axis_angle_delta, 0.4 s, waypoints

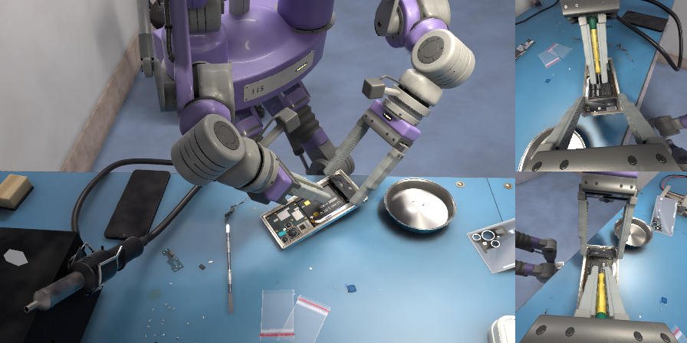R 413 -284 812, 15 68 -72, 97 -22 0, 11. L 423 -235 807, -15 -66 -74, -97 22 0, 66. Camera 764 -653 1365, -58 42 -70, 64 77 -7

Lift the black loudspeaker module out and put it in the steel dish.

right position: 0.1 0.7 -0.9; rotation: -0.99 0.14 -0.01 2.0; gripper: 0.0
left position: 0.0 0.0 -1.9; rotation: 0.88 -0.45 -0.12 0.2; gripper: 6.1
